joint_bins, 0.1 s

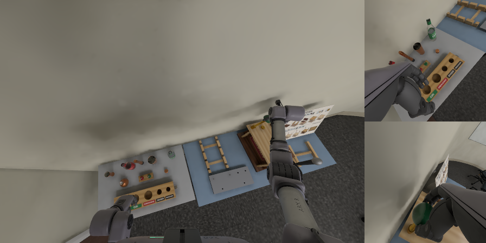R joints 28 29 58 11 -70 66, 555 -580 337, 11 30 -95, 28 -92 -26, 49, tips 15 15 124, 23 79 125, 5 79 124, -12 43 56, -28 40 51. L joints -60 -1 140 1 -75 1, 43 258 302, -53 -4 -85, -85 -1 53, 42, tips 15 -19 124, 23 -75 126, 5 -75 125, -11 -40 66, -27 -37 59. Torso joints 765. Base. Head 0 67. Camera 219 -2 1075, 39 0 -92, 0 -100 0

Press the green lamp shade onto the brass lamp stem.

129 130 130 128 128 128 92 128 128 128 128 128 128 128 128 128 128 128 128 128 128 128 129 126 128 128 127 127 111 128 128 128 128 128 128 128 128 128 128 128 128 128 128 128 128 128 128 128 128 128
